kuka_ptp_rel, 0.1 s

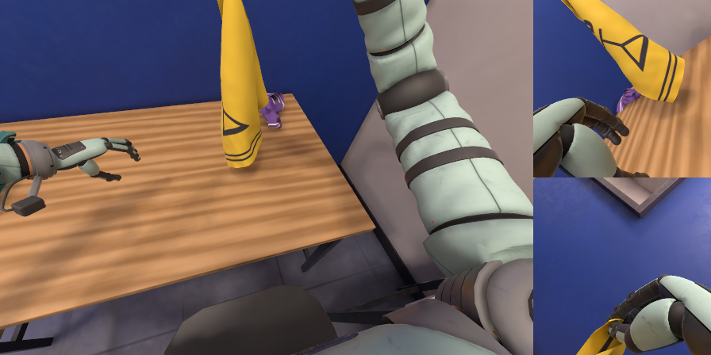R joints 93 41 -21 95 80 -97 58, 589 -64 1315, 51 26 -82, 72 39 57, 0, tips 14 41 102, 19 46 105, 4 45 104. L joints 35 70 -15 120 101 -59 11, 488 206 1004, 22 -26 -94, -61 72 -34, 44, tips 12 -11 104, 18 -67 105, 3 -67 105. Torso joints 225. Base. Head -15 45. Camera 147 -20 1340, 57 -18 -80, -26 -97 4

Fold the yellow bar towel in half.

L: GRIP(43.7)
